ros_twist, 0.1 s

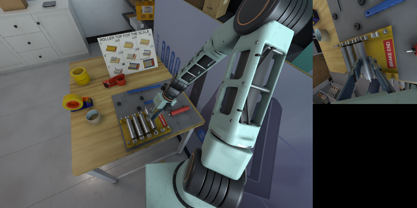R 380 136 84, -9 46 -88, 33 -82 -47, 29. Camera -6 131 734, 59 -3 -80, -6 -100 0

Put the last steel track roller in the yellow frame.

twist: {linear: {x: -0.003, y: 0.000, z: -0.011}, angular: {x: 0.00, y: 0.00, z: 0.00}}
gripper: {position: 0.019}
